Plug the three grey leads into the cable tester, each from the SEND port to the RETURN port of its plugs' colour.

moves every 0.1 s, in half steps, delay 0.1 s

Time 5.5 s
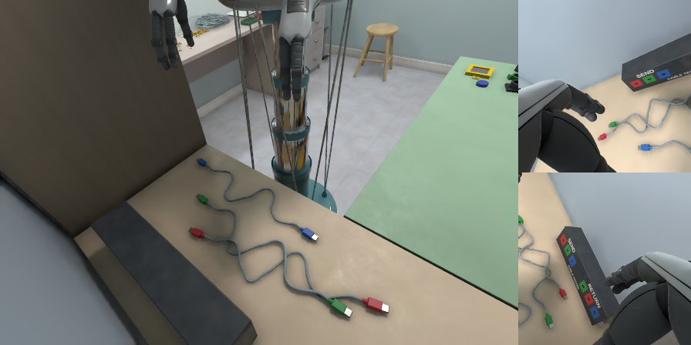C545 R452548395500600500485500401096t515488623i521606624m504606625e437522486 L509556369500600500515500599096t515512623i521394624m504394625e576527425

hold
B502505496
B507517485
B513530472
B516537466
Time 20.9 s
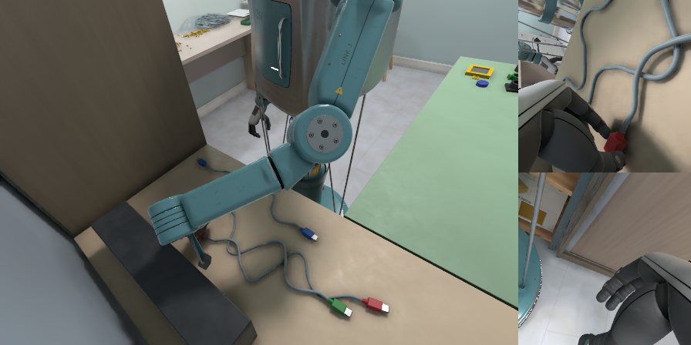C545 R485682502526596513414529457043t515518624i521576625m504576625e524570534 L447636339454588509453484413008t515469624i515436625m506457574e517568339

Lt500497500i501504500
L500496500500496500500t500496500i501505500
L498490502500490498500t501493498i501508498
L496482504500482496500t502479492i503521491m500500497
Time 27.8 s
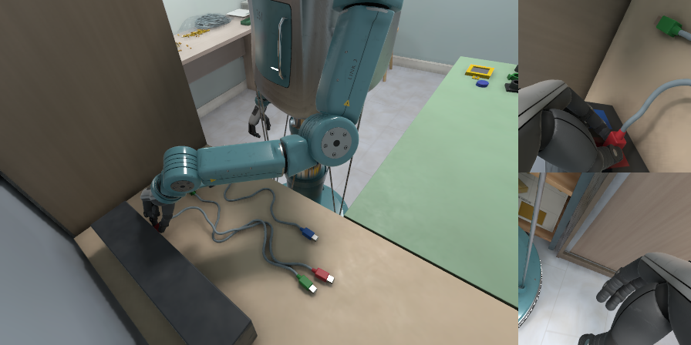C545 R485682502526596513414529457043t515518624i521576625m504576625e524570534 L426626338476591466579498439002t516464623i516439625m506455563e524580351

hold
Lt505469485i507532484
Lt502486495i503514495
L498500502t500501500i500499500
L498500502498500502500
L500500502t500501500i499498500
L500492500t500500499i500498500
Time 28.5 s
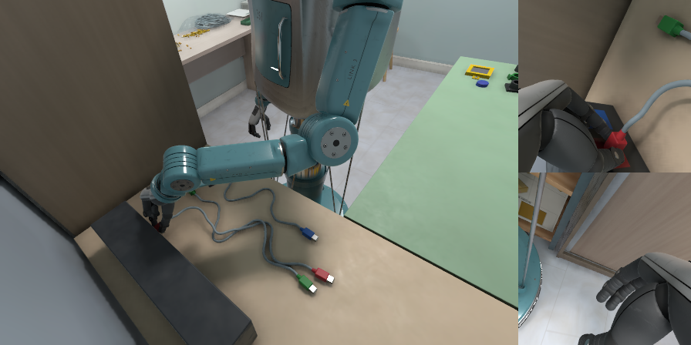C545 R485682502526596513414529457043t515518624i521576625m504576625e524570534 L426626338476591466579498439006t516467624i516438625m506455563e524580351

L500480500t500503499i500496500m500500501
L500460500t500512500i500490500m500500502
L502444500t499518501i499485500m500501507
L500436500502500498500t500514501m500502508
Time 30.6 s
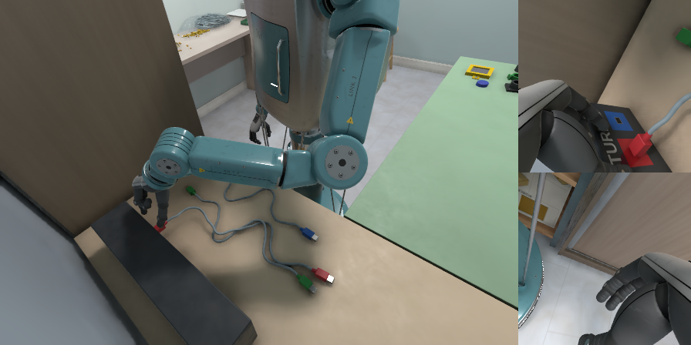C545 R485692502526596513414529457043t515518624i521576625m504576625e526580531 L426616338477591466579498439031t516485624i515421625m506457574e524581336

hold
hold
L500498500500506500500t500494500i500505500
L502494502500512500500t500493500i500507500
L503492506500522500500t500490499i501510499m500500499
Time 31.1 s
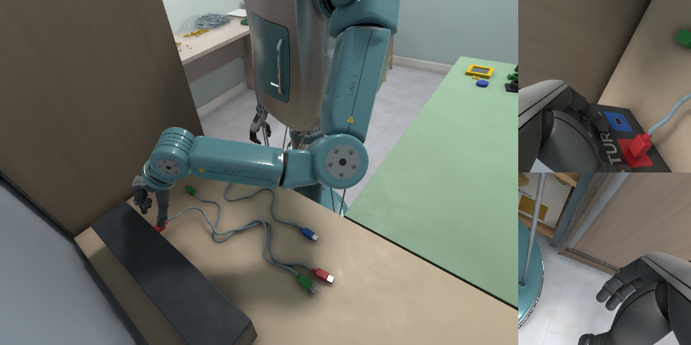C545 R485692502526596513414529457043t515518624i521576625m504576625e526580531 L426615339476591467578498438030t516484624i515422625m506457574e524581336

L505494511500530500500t499500500i500501500m500499500
L507496515500534502500t500498500i500503500
L506498521500536502500t499498501
L508500523500536500500
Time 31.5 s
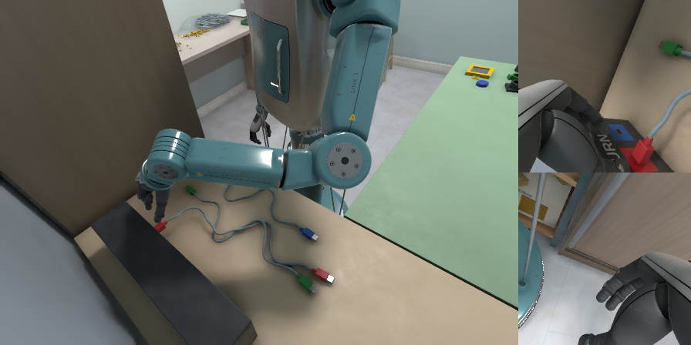C545 R485692502526596513414529457043t515518624i521576625m504576625e526580531 L426614341469591472564498423021t515479624i516428625m506456574e525578333

L508502525500536500500t500493499i500507499
L509504529502536500500t502478494i502522494m500500497
L509506531502536500500t501495499i500502500m500501500
L509508533500536500500t500506502i499493502
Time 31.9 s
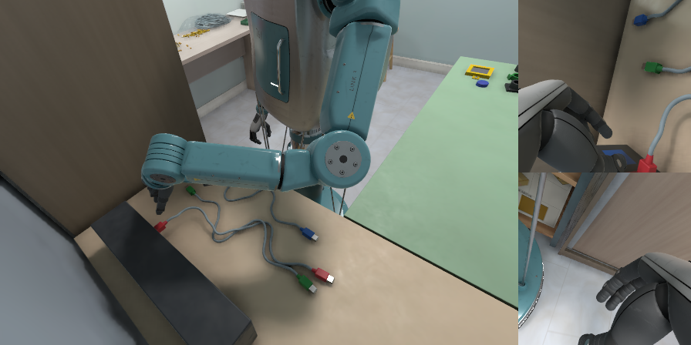C545 R485692502526596513414529457043t515518624i521576625m504576625e526580531 L428615348462591483538499408000t516464622i516444622m506456573e523577332

L511510535500536500500t499512503m500500502
L511512537500536500500i499494501
L511512537500536500500
L509514537502536500500
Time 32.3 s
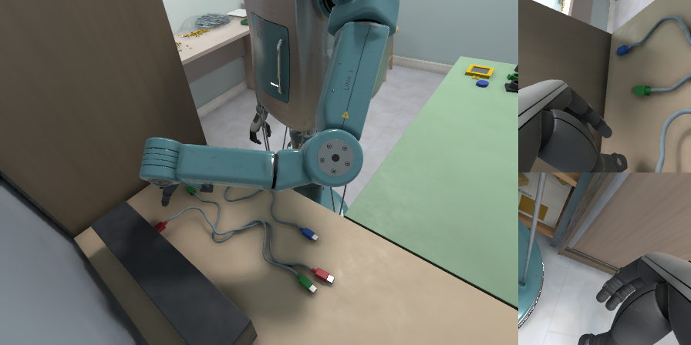C545 R485692502526596513414529457043t515518624i521576625m504576625e526580531 L430616355458591492515499401015t515474624i515432625m506456575e521577333

L509514535502536500500
L509514535500536500500
L509516533500536500500
L509516533500536500500
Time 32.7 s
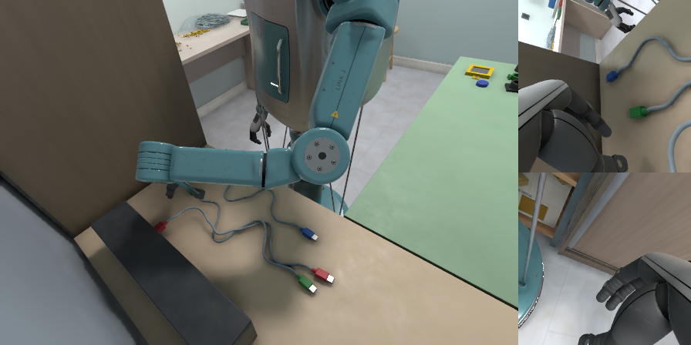C545 R485692502526596513414529457043t515518624i521576625m504576625e526580531 L432619363458590504488499401016t515475624i515432625m506456575e516577336

L509516531500536500500
L508516527502536500500
L506516523502536500500
L504516520500534500500
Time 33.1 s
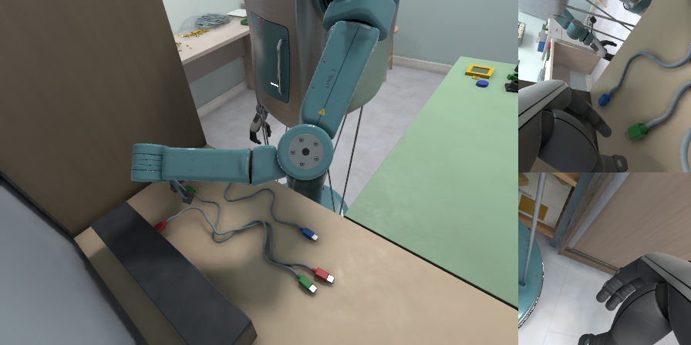C545 R485692502526596513414529457043t515518624i521576625m504576625e526580531 L434623370460590516462500408016t515475624i515432625m506456575e510576339

L504516518500534500500
L503514512500534500500
L501514508500534500500
L500510504500526500500
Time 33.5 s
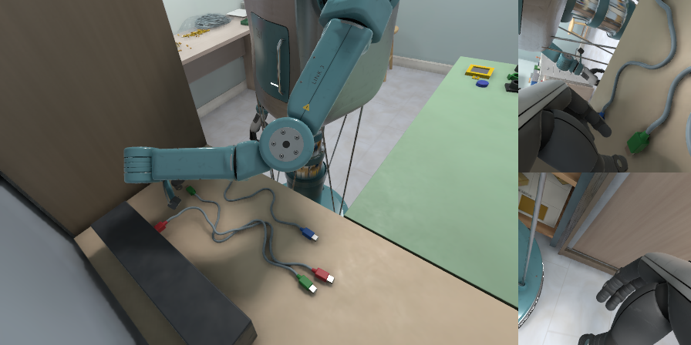C545 R485692502526596513414529457043t515518624i521576625m504576625e526580531 L435626374465590526439500420016t515475624i515432625m506456575e503575343

L500506502500516500500
hold
L500502500
hold
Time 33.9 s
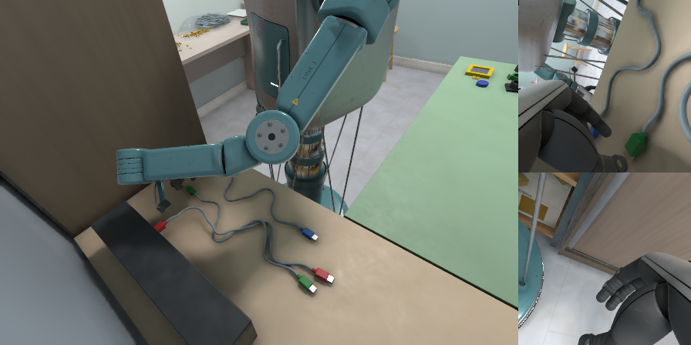C545 R485692502526596513414529457043t515518624i521576625m504576625e526580531 L435628375469590531429500429016t515475624i515432625m506456575e499573345

hold
L500510500
L500522500
L500532500
L500534500500502500500
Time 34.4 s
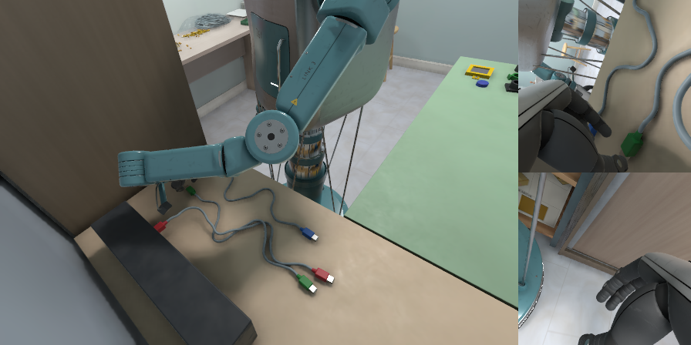C545 R485692502526596513414529457043t515518624i521576625m504576625e526580531 L435631375469590531429500429016t515475624i515432625m506456575e498574347

L502528498
L500520500
hold
L500504500
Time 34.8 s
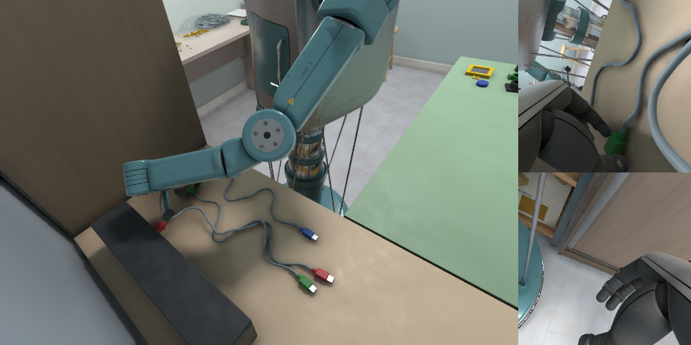C545 R485692502526596513414529457043t515518624i521576625m504576625e526580531 L435636375469590531429500430016t515475624i515432625m506456575e497574348

hold
hold
Lt500495500i500505500
hold
Lt500494500i500505500
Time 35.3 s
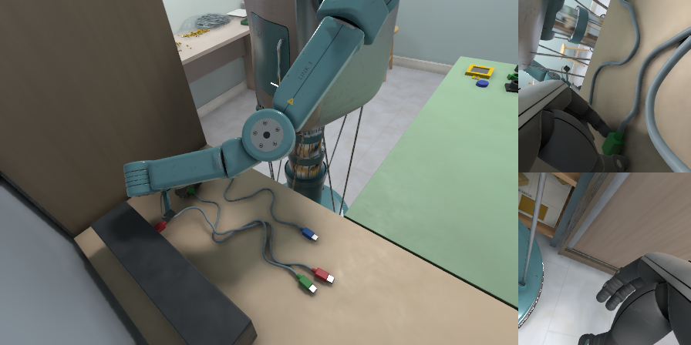C545 R485692502526596513414529457043t515518624i521576625m504576625e526580531 L435636375469590531429500430013t514473624i515433626m506456575e497574348

Lt501495500i501506500
L500502498502500502500t501496500i501506500
L500500498t501496500i501507500
L500492498500496500500t500499500i500504499
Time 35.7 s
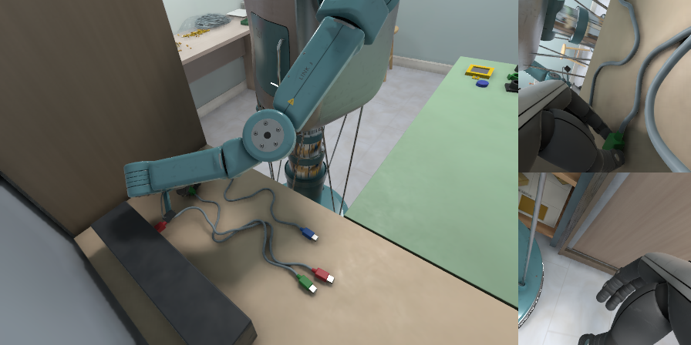C545 R485692502526596513414529457043t515518624i521576625m504576625e526580531 L435636375469589532429500430005t515468625i515438626m506456575e497574348

L500482500498492498500t502485495i503517494m500500498
L502468498498484498500t503472488i505527487m500500497
L504458496498476498500t502478492i504520492m500500497
L509456491498470500500t502481493i503518493m500500497
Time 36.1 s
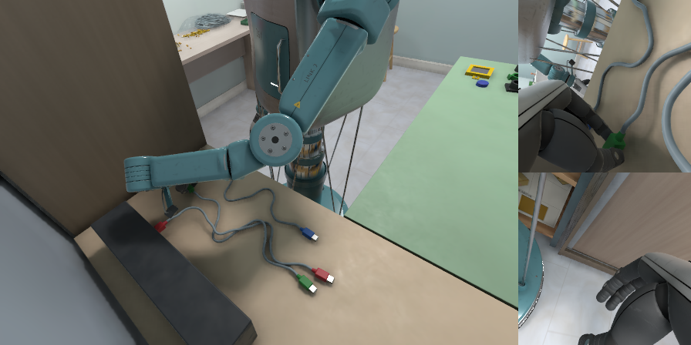C545 R485692502526596513414529457043t515518624i521576625m504576625e526580531 L436631374467590528435500424003t515466624i517440625m506456573e500575346

L509458487500466500500t502482493m500500497
L512462483500464498500t503480492i502520491m500500497
L512466481500464498500t503482493i502518492m500500497
L510472477500464500500m500500497e549500470
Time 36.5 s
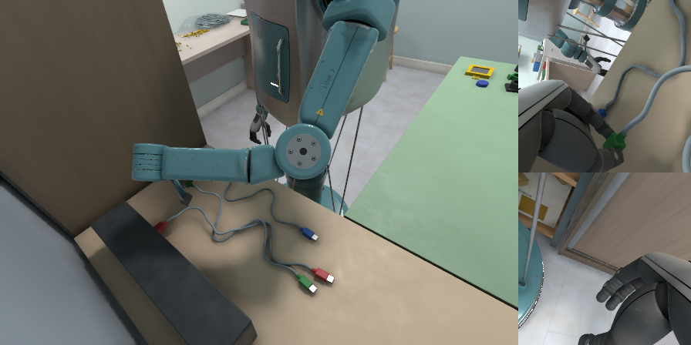C545 R485692502526596513414529457043t515518624i521576625m504576625e526580531 L438623371462591518457500410003t515466624i519440626m506456569e510577339

L511476473502464500500m500500497
L511482469502464500500t504482494i500518493m500500497
L511486467500462500500
L511490465500462498500m500499497
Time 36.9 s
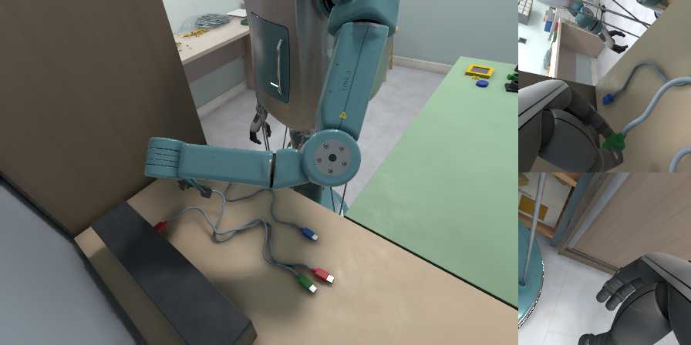C545 R485692502526596513414529457043t515518624i521576625m504576625e526580531 L440618364458591507483500402003t515466624i517440625m506456565e521577333

L511492465500464498500
L510496463500464500500
L508500463500464500500
L506504460500464500500
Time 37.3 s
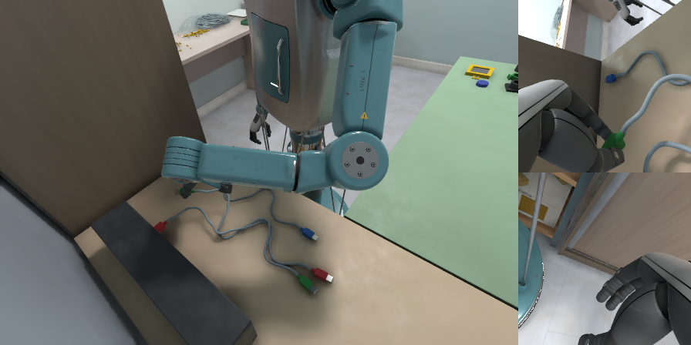C545 R485692502526596513414529457043t515518624i521576625m504576625e526580531 L442616356459591496510500401004t516466624i516440625m506455563e530577330

L506506460500464498500
L504508462500464498500
L502510462500464500500
L500514462500464500500
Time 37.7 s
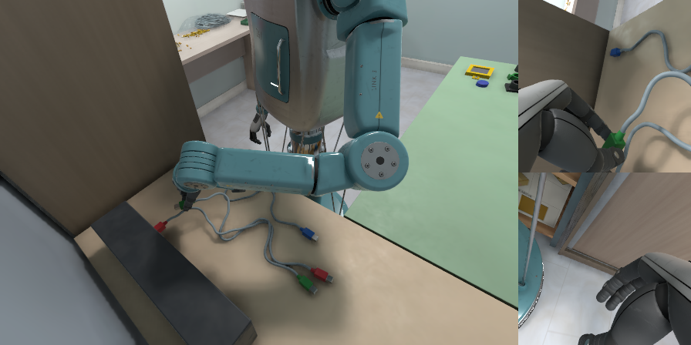C545 R485692502526596513414529457043t515518624i521576625m504576625e526580531 L443618347462591485537500407004t516466624i516440625m506455563e537577329

L498516462500462500500
L493520465500462500500
L491522469500464500500
L489522471500464500500
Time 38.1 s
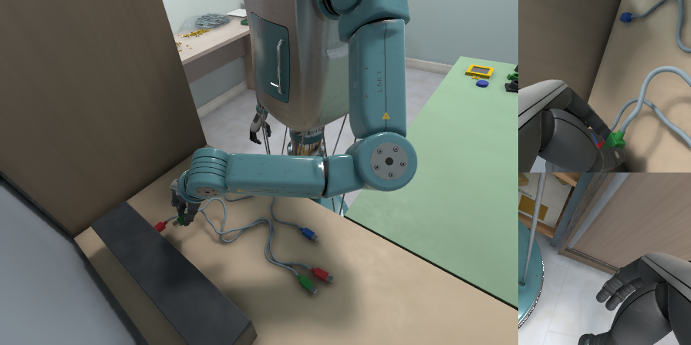C545 R485692502526596513414529457043t515518624i521576625m504576625e526580531 L442622339468592476561500421004t516466624i516440625m506455563e541578330

L488522475500466500500
L490518483500474498500t502479492i503520492
L491512487500484500500t502480493i503519493
L495504493500492500500t502481493i503518493
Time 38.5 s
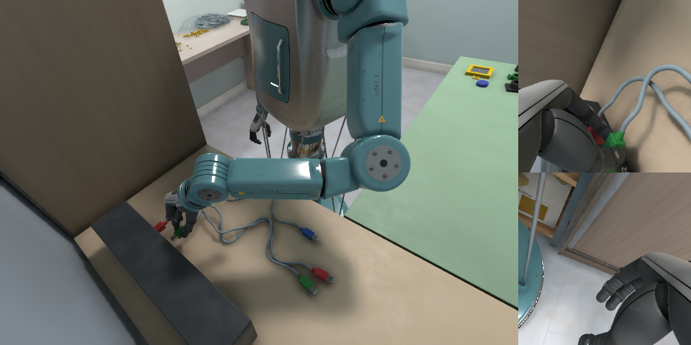C545 R485692502526596513414529457043t515518624i521576625m504576625e526580531 L440626334475592470577500436004t516466624i515440625m506455563e540581333

hold
hold
hold
L498500498500510500500
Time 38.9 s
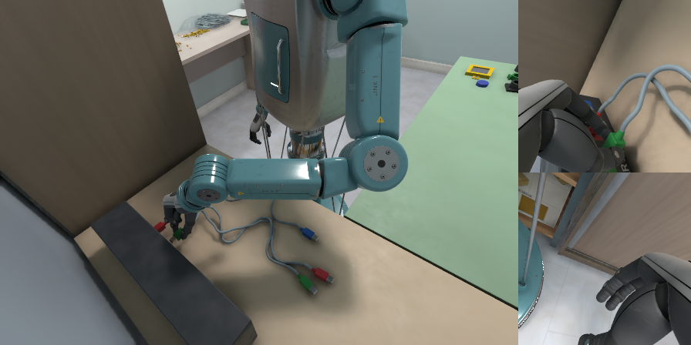C545 R485692502526596513414529457043t515518624i521576625m504576625e526580531 L440626333475592469578500438004t516466624i516440625m506455563e540582334

L497500494502518498500
L495500491502514498500
L494500495
L496500496
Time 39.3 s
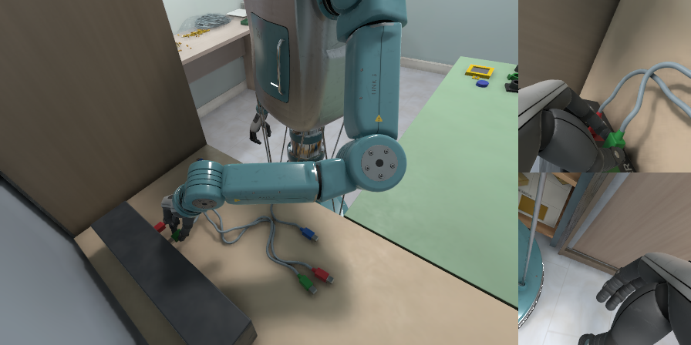C545 R485692502526596513414529457043t515518624i521576625m504576625e526580531 L439626332474592472572500431003t516466624i516440625m506455563e538580332

L496500496
L495500493
L495500491
hold
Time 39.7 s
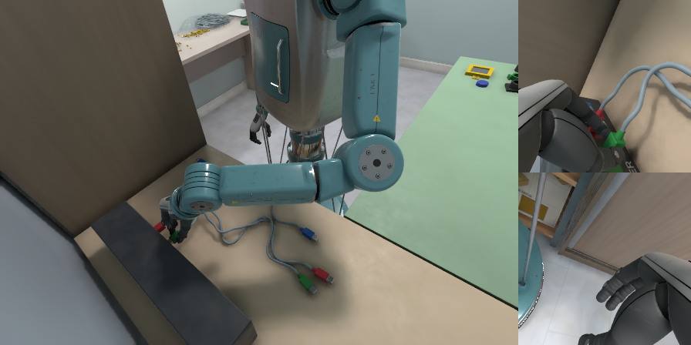C545 R485692502526596513414529457043t515518624i521576625m504576625e526580531 L438626331474592473572500431003t517466624i516440625m506455563e537580332

Lt501480492i504520492
L498500496t501476490i505524490
Lt501472488i505528487
Lt502467484i507533483
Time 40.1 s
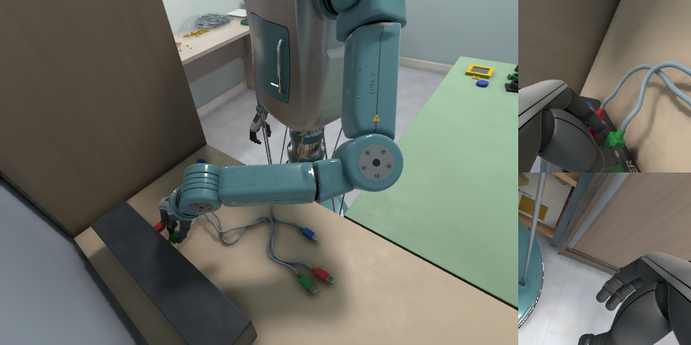C545 R485692502526596513414529457043t515518624i521576625m504576625e526580531 L438626331474592473572500431003t517465624i515440625m506455563e536580332

L499500492t503464481i508536480
L497500488498502500500t503462480i508538478
L494498483498504500500t503463480
L492498477500504500500
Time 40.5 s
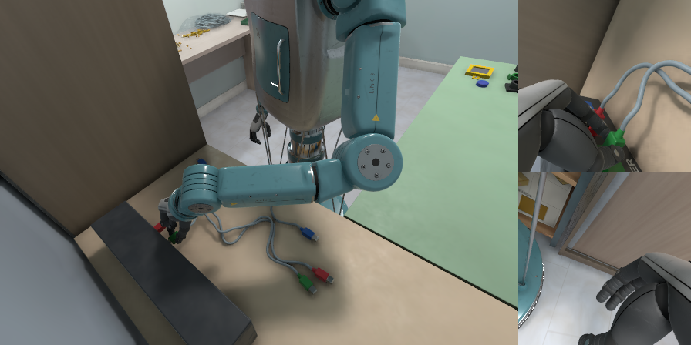C545 R485692503526596513414529457043t515518624i521576625m504576625e526580531 L438626331473592473571500430002t517465624i516440625m506455563e536579332

L492500475500506500500
L491500471498504502500
L489500467496504502500
L487500465496502502500
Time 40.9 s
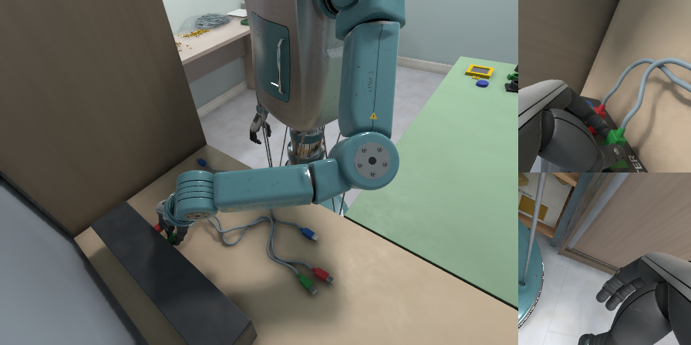C545 R486692503526596513414529457043t515518624i521576625m504576625e526580531 L436626328472593475567500426001t518463623i516439626m506455563e533578331

hold
L494500477496496502500
L497500488496492502500
L498500498496488502500
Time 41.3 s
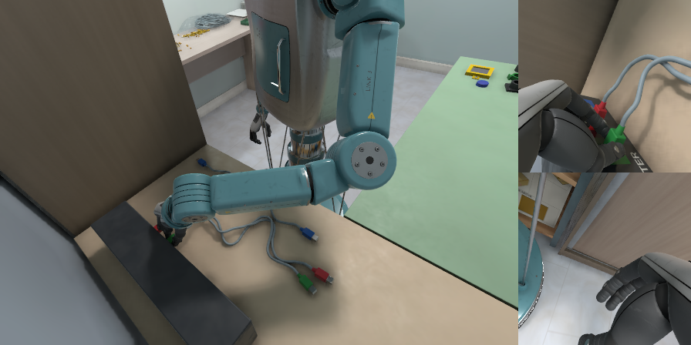C545 R486692503526596513414529457043t515518624i521576625m504576625e526580531 L436626328472593475567500426001t520462623i516438626m506455563e533578331

L500500504498488502500
L499500506500492500500
L499500506500494500500t504465480
hold
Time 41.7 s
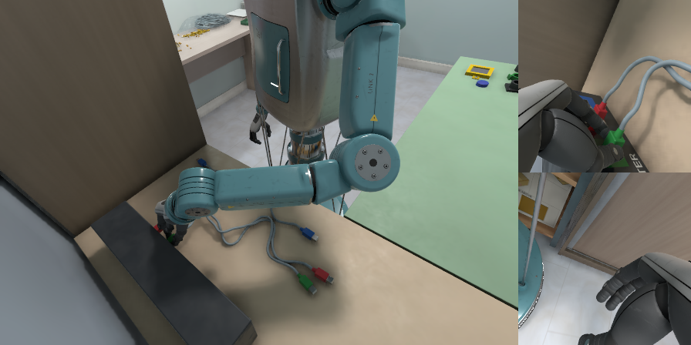C545 R485692502526596513414529457043t515518624i521576625m504576625e526580531 L436626329474592472572500431002t517464623i516439626m506455563e535579332

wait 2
Lt502480492i503521492
Lt500499500i500500501
L500500502498500502500t500501500i500499500
L502498504498502502500t500501500i500498500
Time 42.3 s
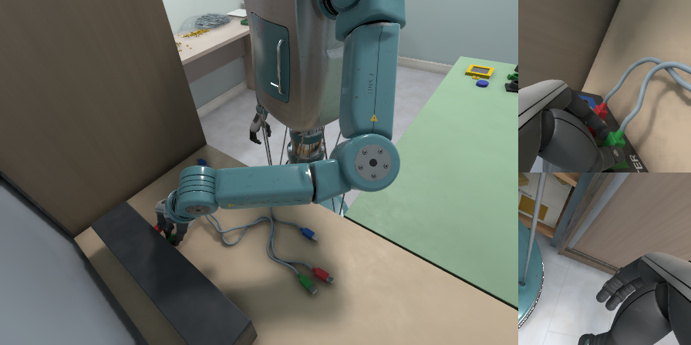C545 R485692502526596513414529457043t515518624i521576625m504576625e526580531 L436626329473592472573500431005t516467624i515438626m506455563e535579332

L503490508500506500500t500501499i500498499
L507480515500510498500t501501499i500498499
L510468525500520500500t500507500i500493500m500501504
L511460537500530500500t500508500i500495500
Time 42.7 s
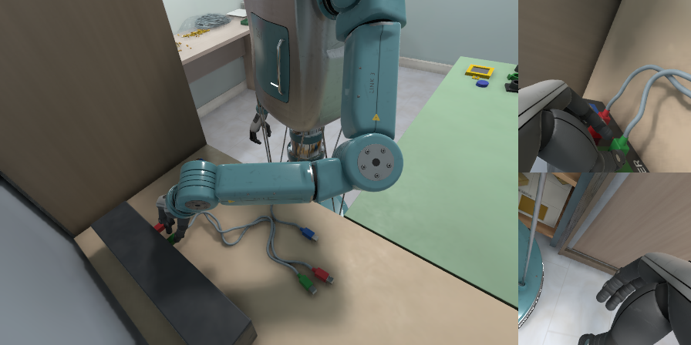C545 R485692502526596513414529457043t515518624i521576625m504576625e526580531 L437623332472592473568500427008t516469623i515436625m506455563e536579331

L510464545500534500500t499506501m500501508
L509470553500536500500t499502501m500501507
L508478561500536500500m500500503
L506482567500536500500m500500502
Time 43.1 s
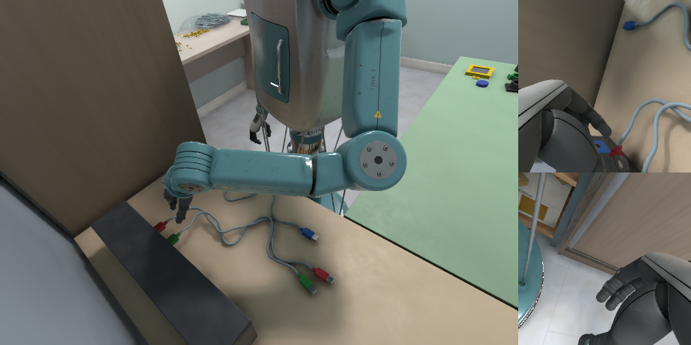C545 R485692502526596513414529457043t515518624i521576625m504576625e526580531 L439615344465592482545499411017t515476625i515431625m506457571e535576329

L505488573500536500500m500500502
L503492575500536502500
L503498579502536500500m500500502
L501502580502536500500
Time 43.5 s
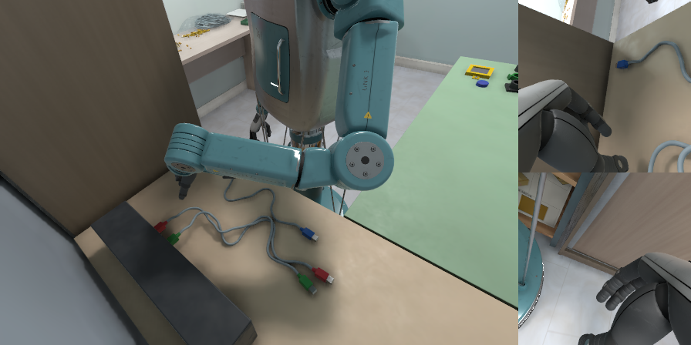C545 R485692502526596513414529457043t515518624i521576625m504576625e526580531 L440613359460591490523499403016t515475625i515431625m507457573e532577330

L499506580500536502500m500499501
L499510580500536502500
L499512580500536500500
L499516578500536500500
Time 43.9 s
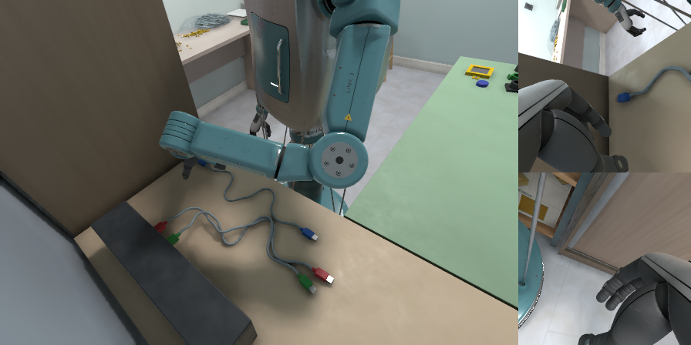C545 R485692502526596513414529457043t515518624i521576625m504576625e526580531 L440615376459591501496499400017t515475625i515431625m507456574e524579334

L499518574502536500500
L498520568502536500500
L496522562500536502500
L497524556500536502500
